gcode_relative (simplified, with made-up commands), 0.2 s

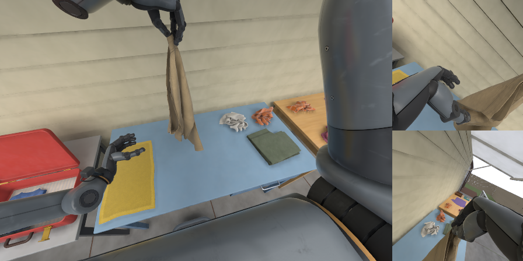R 590 -66 1557, 27 -24 -93, 5 -96 26, 0, tips 16 40 123, 24 49 124, 6 52 124, -13 48 121. L 454 143 1246, 43 -88 -20, -88 -46 10, 70, tips 17 -4 124, 28 -90 125, 6 -90 124, -16 -90 121. Base. Head -14 52. Camera 123 -18 1686, 60 -15 -78, -25 -97 0

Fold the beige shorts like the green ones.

T2 G91 G1 X-6.1 Y-26.1 Z2.5 A-2.2 B0.8 C6.7 S70.0
